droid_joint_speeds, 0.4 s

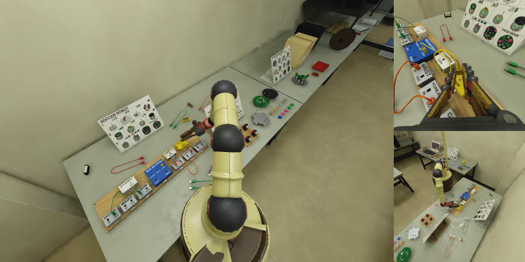R joints 46 58 15 87 66 60 24, 577 -248 129, 45 66 -59, 82 -58 -2, 15. Torso joints 360. Base. Camera 33 132 1084, 44 -42 -80, -69 -72 0

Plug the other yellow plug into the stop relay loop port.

[0.00, 0.05, 0.01, -0.04, 0.01, 0.00, -0.02, 1.00, 0.000, 0.000, 0.000, 0.000]
